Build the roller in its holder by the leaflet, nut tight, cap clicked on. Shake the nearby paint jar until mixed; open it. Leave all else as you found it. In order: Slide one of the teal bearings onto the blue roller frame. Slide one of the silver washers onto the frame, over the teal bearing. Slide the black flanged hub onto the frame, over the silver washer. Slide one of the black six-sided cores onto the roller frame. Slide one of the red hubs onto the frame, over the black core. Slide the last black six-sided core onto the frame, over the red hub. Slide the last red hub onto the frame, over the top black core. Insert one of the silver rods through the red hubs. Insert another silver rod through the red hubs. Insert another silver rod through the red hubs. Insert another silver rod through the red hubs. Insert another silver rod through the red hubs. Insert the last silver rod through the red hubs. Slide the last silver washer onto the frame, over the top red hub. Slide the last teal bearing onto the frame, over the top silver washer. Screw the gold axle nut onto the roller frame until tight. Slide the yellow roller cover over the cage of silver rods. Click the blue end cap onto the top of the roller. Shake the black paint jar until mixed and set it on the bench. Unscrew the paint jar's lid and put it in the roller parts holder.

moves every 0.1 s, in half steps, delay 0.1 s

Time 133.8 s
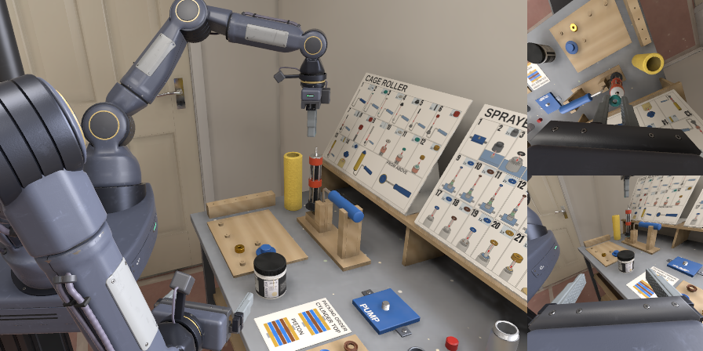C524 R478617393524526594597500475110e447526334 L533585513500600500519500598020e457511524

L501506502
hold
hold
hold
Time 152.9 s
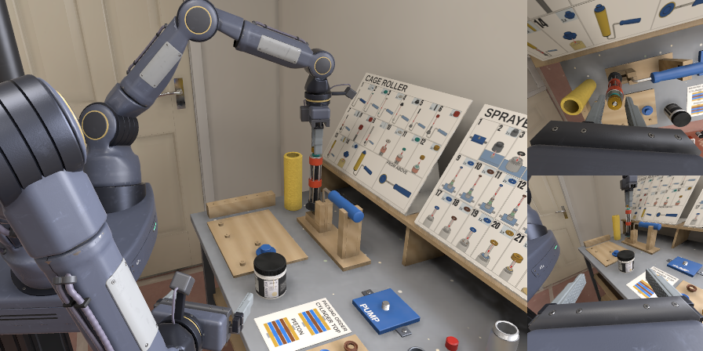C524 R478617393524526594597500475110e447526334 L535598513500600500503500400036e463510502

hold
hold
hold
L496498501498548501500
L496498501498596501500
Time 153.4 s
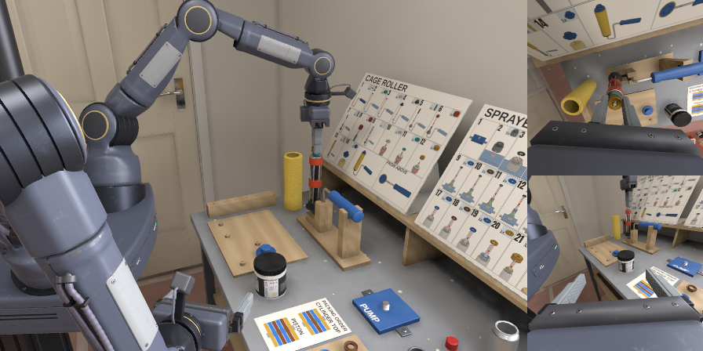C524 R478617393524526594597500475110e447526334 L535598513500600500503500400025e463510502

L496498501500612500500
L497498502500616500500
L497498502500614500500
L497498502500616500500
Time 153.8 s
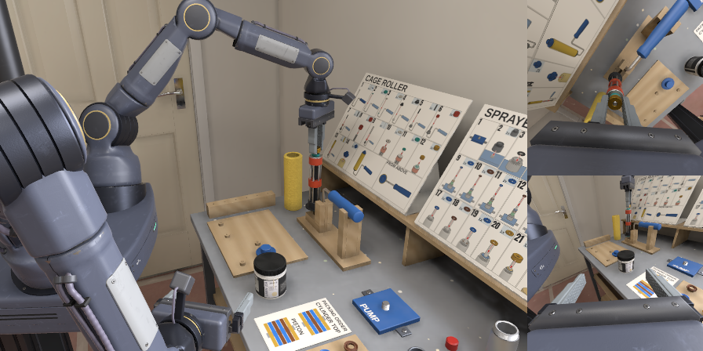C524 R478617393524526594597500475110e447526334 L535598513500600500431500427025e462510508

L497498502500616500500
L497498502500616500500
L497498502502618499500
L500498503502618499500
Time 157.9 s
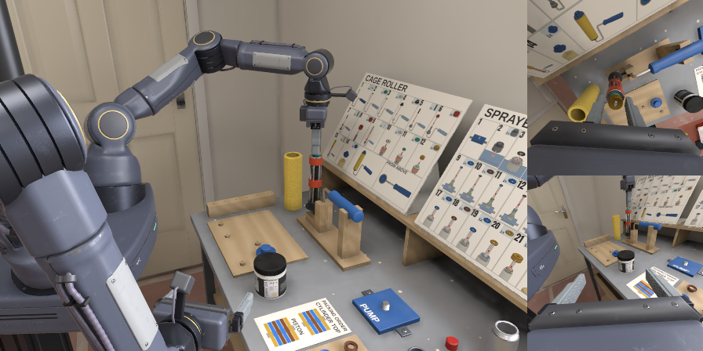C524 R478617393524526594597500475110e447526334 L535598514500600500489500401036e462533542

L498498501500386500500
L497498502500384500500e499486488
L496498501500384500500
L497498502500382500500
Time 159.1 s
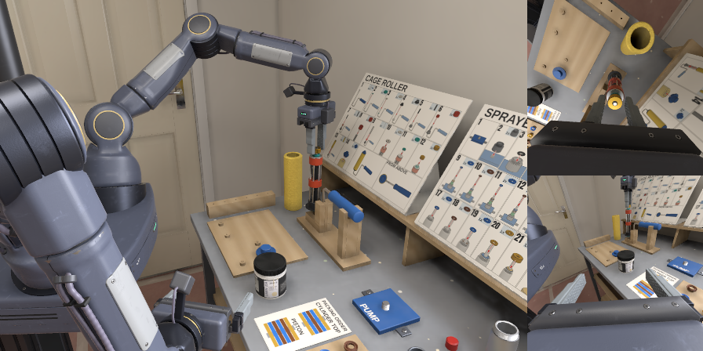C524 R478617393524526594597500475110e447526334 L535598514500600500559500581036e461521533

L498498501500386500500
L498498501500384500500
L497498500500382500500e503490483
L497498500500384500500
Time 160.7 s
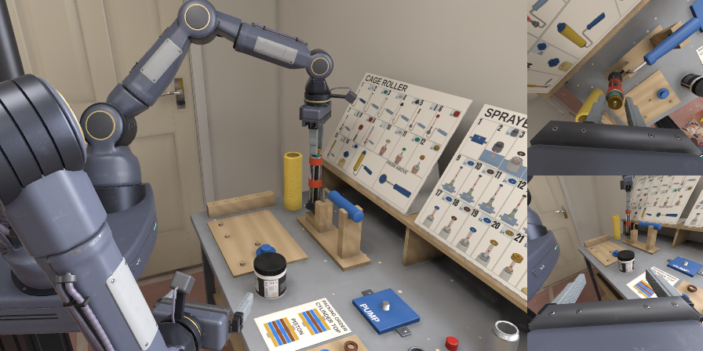C524 R478617393524526594597500475110e447526334 L535598513499600500464500407036e462512515

L497500502500460500500e505494472
L496500501500462500500e510490437
L497498500500466500480e512494426
L500496500502480499500
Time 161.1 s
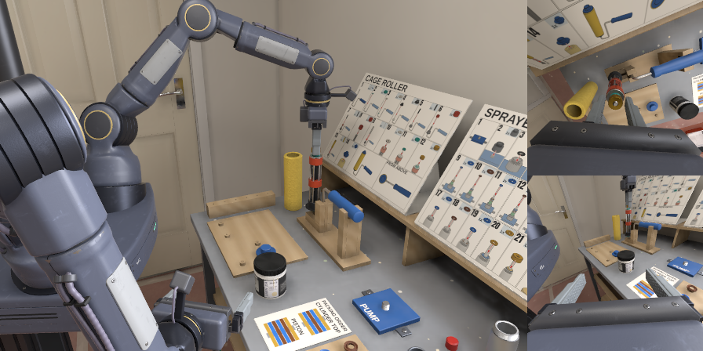C524 R478617393524526594597500475110e447526334 L535598514499600500495500400036e463510508

hold
hold
hold
hold
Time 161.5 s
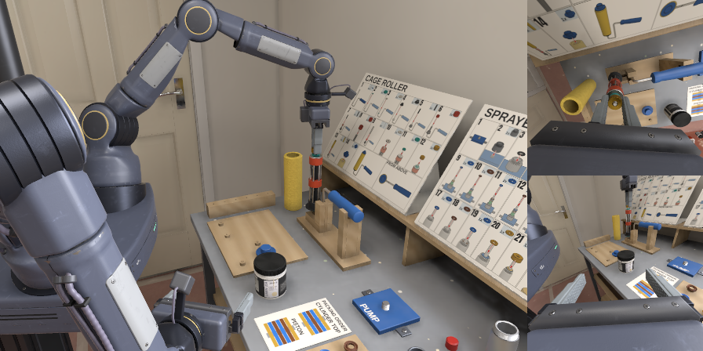C524 R478617393524526594597500475110e447526334 L535598513500600500504500400024e463510502

hold
hold
L498500501500548500500
L498500501500598500500
L496500501498616501500
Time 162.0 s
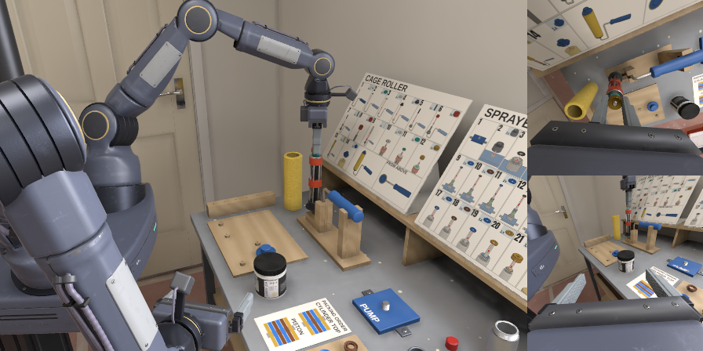C524 R478617393524526594597500475110e447526334 L535598513500600500479500402024e463510503

L496500501500616500500
L497500502500616500500
L497500502500616500500
L497500502500616500500
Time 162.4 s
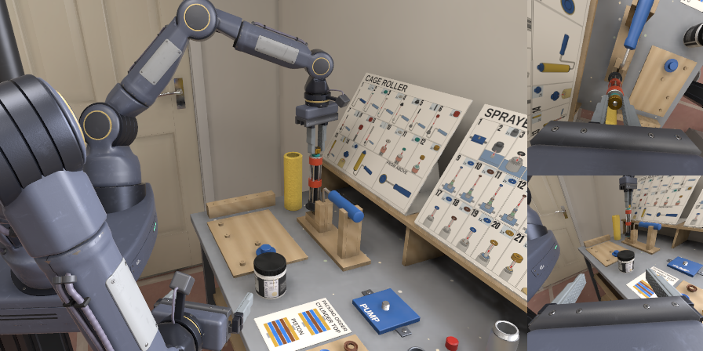C524 R478617393524526594597500475110e447526334 L535598513500600500412500453024e462510509

L497500502500616500500
L497500502500614500500
L498500504500616500500
L498500504502618499500
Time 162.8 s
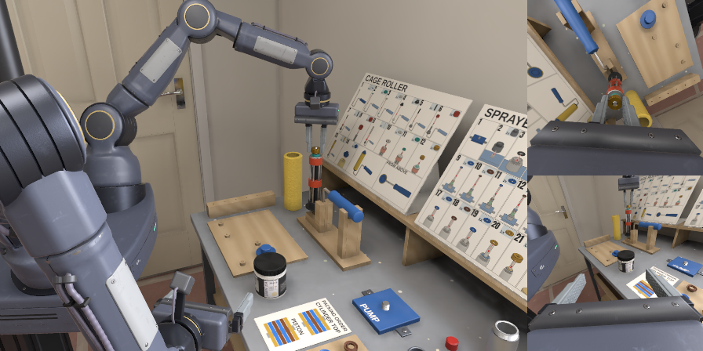C524 R478617393524526594597500475110e447526334 L535598513499600499407500537024e462512515

L498500501502618499500
L498500501500616500500
L500500503500618500500
L498500501499614498500
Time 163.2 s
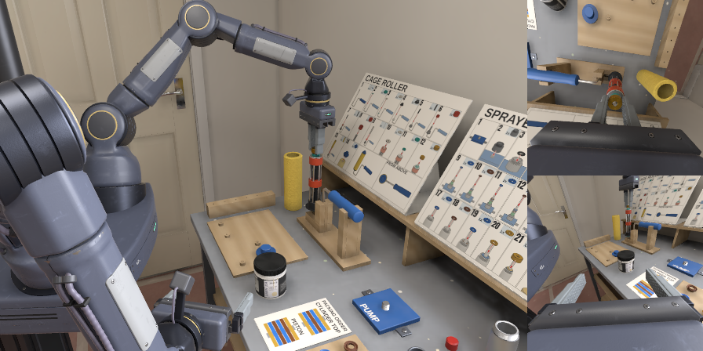C524 R478617393524526594597500475110e447526334 L535598513499600500470500596024e461513520

L498500501499614498500
L500500503502614499500
L500500503502614499500e501516526
L498500501500616497500
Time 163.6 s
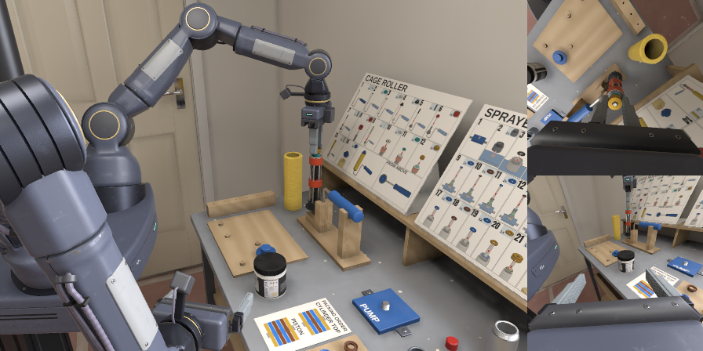C524 R478617393524526594597500475110e447526334 L535598514499600500553501585024e461516524

L498500501500618497500
L500500500502616499500
L501500502500618500500
L500500500499616498500
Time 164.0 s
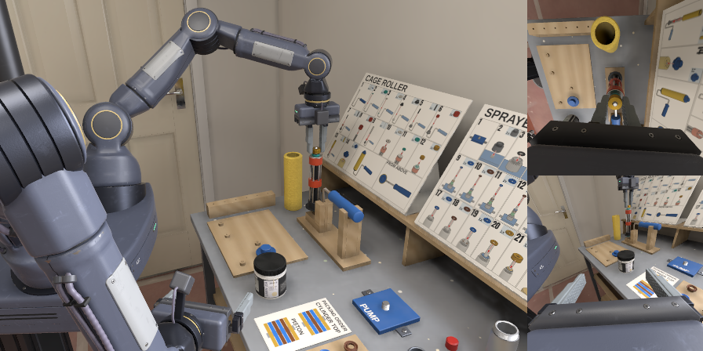C524 R478617393524526594597500475110e447526334 L535598514499600500599501513024e461519529

L498500501499616498500
L498500501499616498500
L500500500499616498500
L498500501499616498500
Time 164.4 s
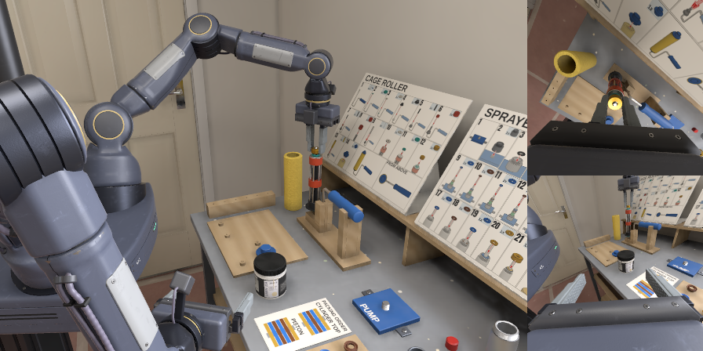C524 R478617393524526594597500475110e447526334 L535598514499600500574501433024e461522533

L498500501499612498500e501520519
L498500501499578498500
L498500501500546497500
L497500500500532497500
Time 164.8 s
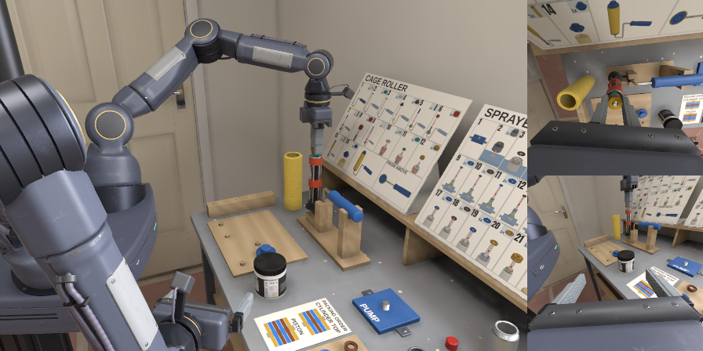C524 R478617393524526594597500475110e447526334 L535598514499600500513500401024e462525536

L498500501500528500500
L498500501500528500500
L498500501500528500500
L497500500500530500500e503522515
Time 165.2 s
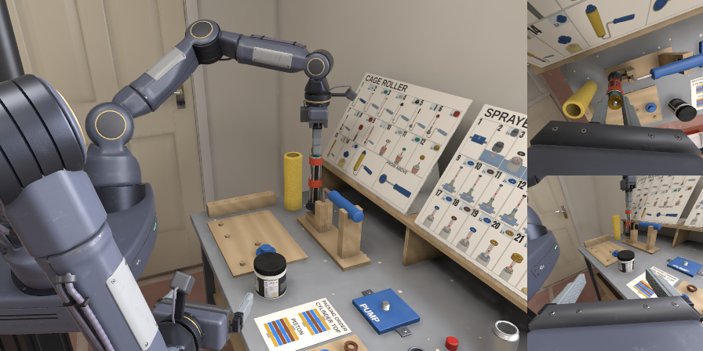C524 R478617393524526594597500475110e447526334 L535598513499600500492500400024e462526537

L497500500500528500514e507550534
L498500501499516498512e507546531
hold
hold
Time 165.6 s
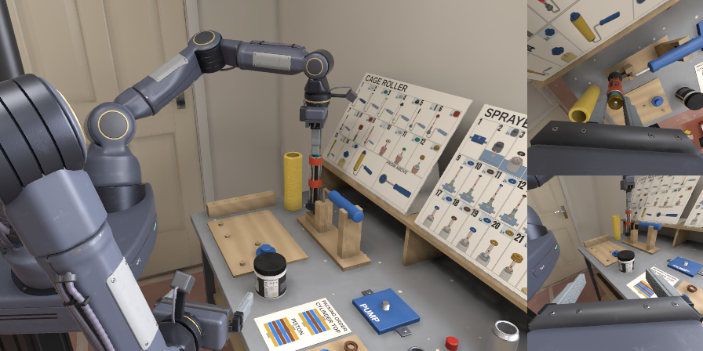C524 R478617393524526594597500475110e447526334 L535598514500600500476500403036e462533542

L497498500500500500500
L497498500
hold
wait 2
L497498500500452500500
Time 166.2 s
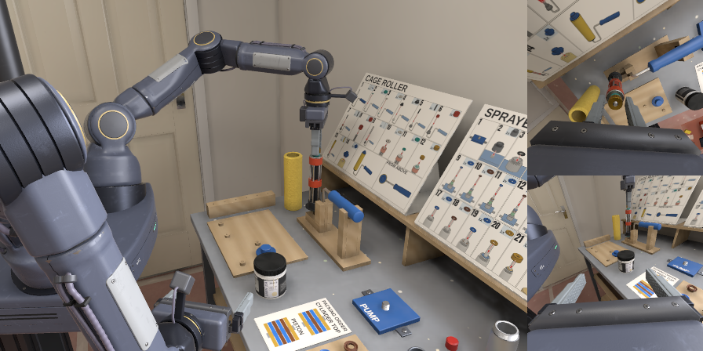C524 R478617393524526594597500475110e447526334 L535598514500600500476500403036e462533542

L498498501500402500500e501492492
L498498501500384500500
L497498502500382500500
L497498502500384500500
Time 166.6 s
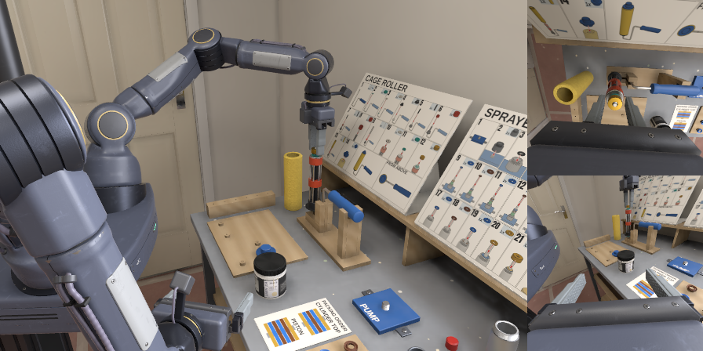C524 R478617393524526594597500475110e447526334 L535598514500600500542500409036e462531541

L497498500500384500500e501486487
L497498500500384500500
L497500500500384500500
L497500502501384502500
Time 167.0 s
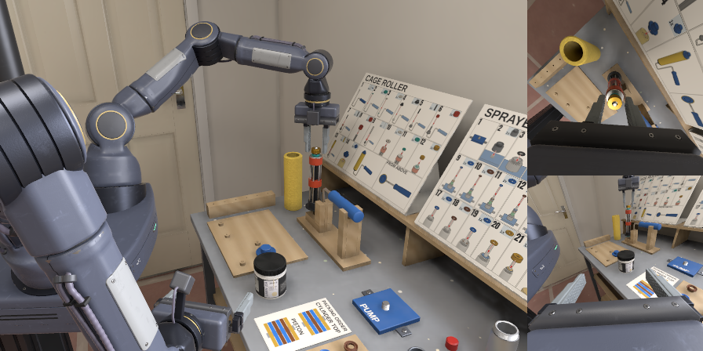C524 R478617393524526594597500475110e447526334 L535598514500600500597500474036e461527538

L497498502501384502500e502488486
L497498500500382500500
L497498500500384500500
L497498500500382500500
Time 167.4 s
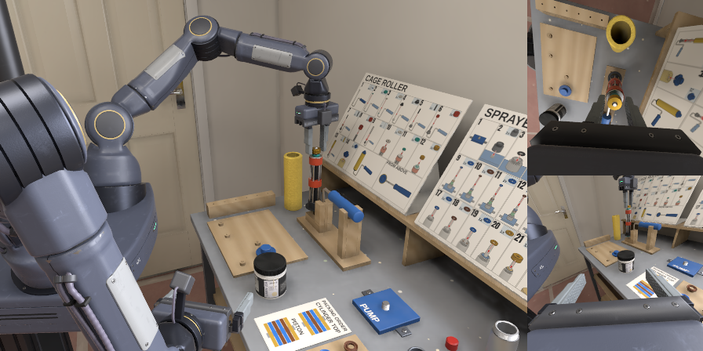C524 R478617393524526594597500475110e447526334 L535598514500600500582500558036e461523535

L497498500500384500500e501488484
L497500500500384500500
L497498500500386500500
L497498500500386500500
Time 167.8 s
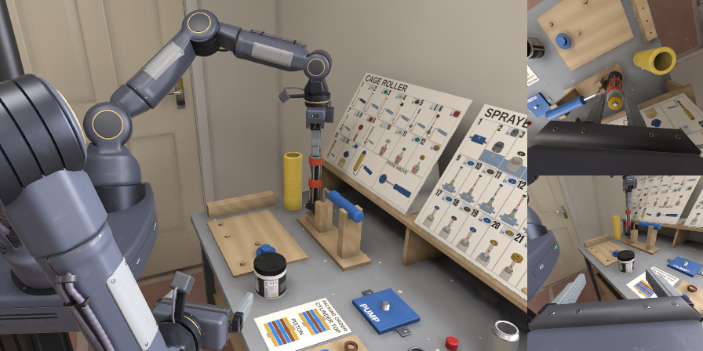C524 R478617393524526594597500475110e447526334 L535599513500600500508500600036e461520531

L498498501500384500500e502492482
L498498501500384500500
L498498501500382500500
L499498498500382500500
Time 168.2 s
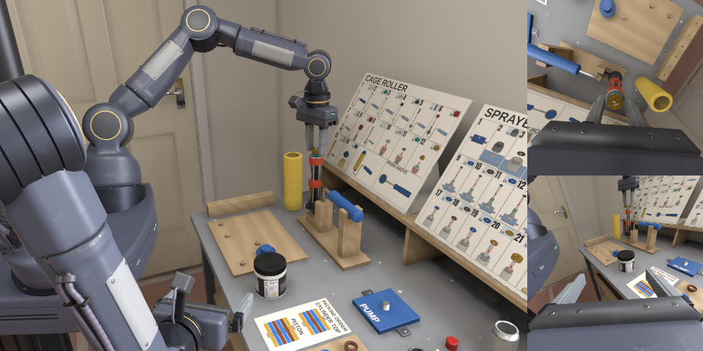C524 R478617393524526594597500475110e447526334 L535598513500600500429500570036e461517527

L498500501500384500500
L498498501500386500500e503494483
L498498501500386500500
L498498501500384500500
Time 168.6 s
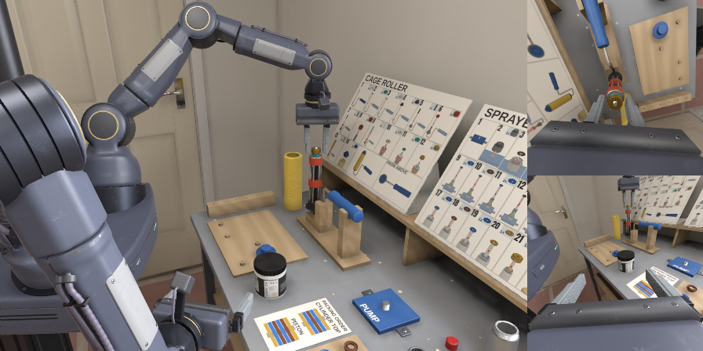C524 R478617393524526594597500475110e447526334 L535598513500600500400500491036e461515522

L498498501500382500500
L498498501502386499500
L498498501502388499500e505496479
L498500501500416500500
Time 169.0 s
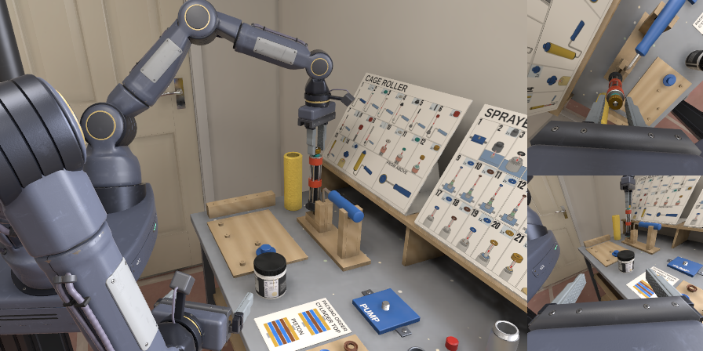C524 R478617393524526594597500475110e447526334 L535598513500600500443500418036e462512516

L498500501500442500500
L497498500500456500500
L497500500500460500500e506494474
L497502502500460500500e511492439
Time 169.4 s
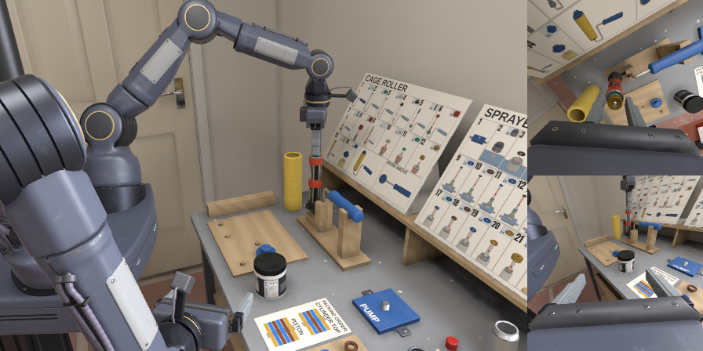C524 R478617393524526594597500475110e447526334 L535598513500600500484500401036e462512514

L498498501500466500480e512494423
L499496498500482500500
L498496501
hold
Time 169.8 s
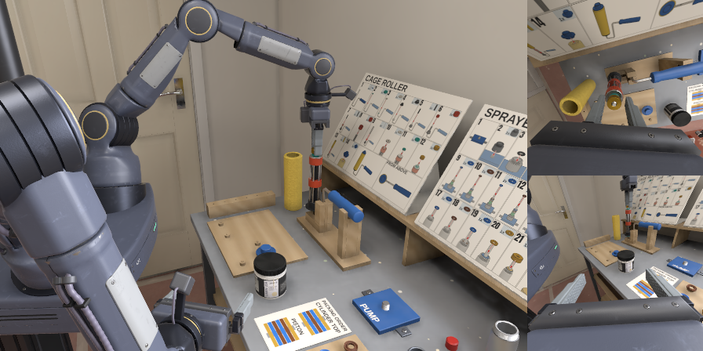C524 R478617393524526594597500475110e447526334 L535598513499600500504500400032e463510502

hold
hold
hold
hold
